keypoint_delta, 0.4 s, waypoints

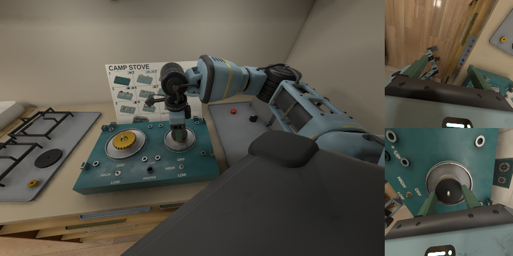R -51 366 333, 0 100 0, -11 0 99, 59. L -427 253 -54, 0 100 0, -21 0 98, 96. Base. Head -36 46. Camera 475, 0 72 70, 100 0 0

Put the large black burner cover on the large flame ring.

R500503500502500483498500517 L499500500 B500500500 E501500
